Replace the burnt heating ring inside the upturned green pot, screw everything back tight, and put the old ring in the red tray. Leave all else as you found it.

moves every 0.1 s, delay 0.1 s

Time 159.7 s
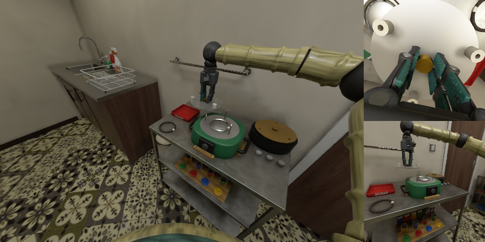C537 R535575412500600501422500562027e621521327

R528500460
R527500462
R524501466
R515509478
R506516490
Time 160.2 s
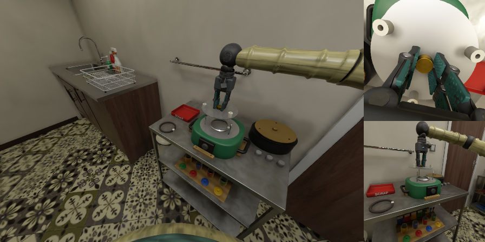C537 R550576391500600501422500562027e641522310

R501512497
R500503499
hold
hold
hold
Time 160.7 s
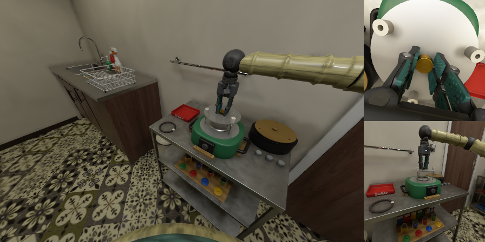C537 R551580389500600500422500562027e642523310

hold
R499499500
R499500500
hold
hold
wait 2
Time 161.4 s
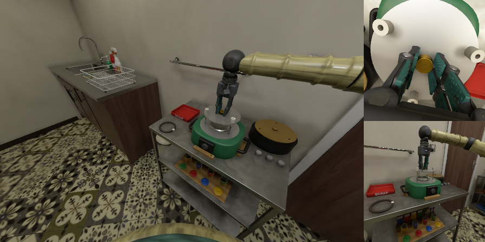C537 R551580389500600500422500562027e642524310

R499499500
R499501500
R499502500
R500504499
R500506499
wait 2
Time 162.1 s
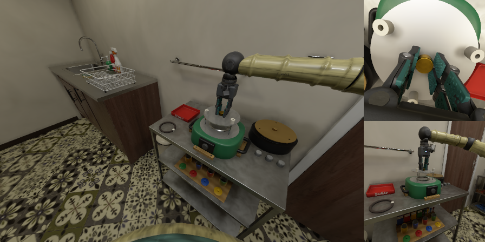C537 R551582389501600500422500562027e642524310

R499498500
hold
R499499500
R499501500
R499504500
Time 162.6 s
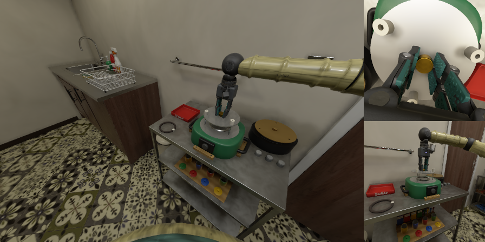C537 R551583389500600500422500562027e642525310

R500505500
R500504500
R499502500
R499502500
R499503500
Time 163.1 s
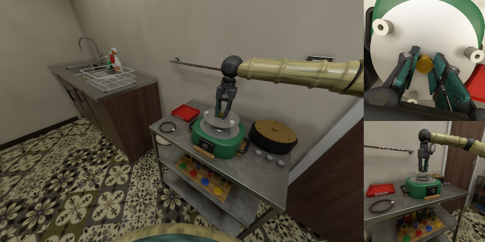C537 R551585389501600499422501562027e642525311

R499505500
R499506500
R500507500
R500507500
hold
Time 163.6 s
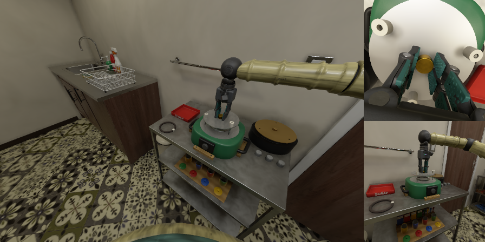C537 R551588389500600500422501562027e642526311

hold
hold
R499506500
R499513500
R499517501
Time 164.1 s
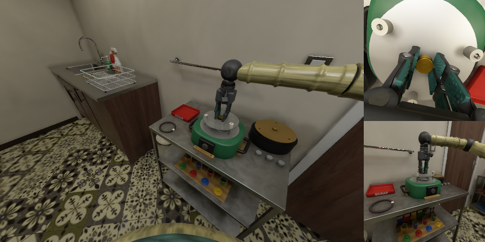C537 R551590389500600500422500562027e643527311

R500515500
R499511500
R499508500
hold
hold
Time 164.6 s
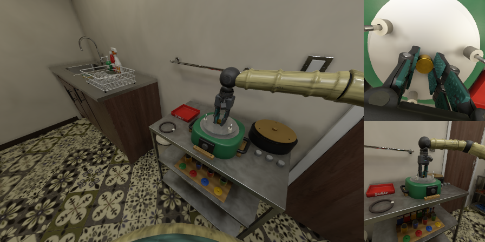C537 R551596389500600500422500562027e643530312

hold
R500501501
R500501501500500499521
R500500501
R499500500
hold
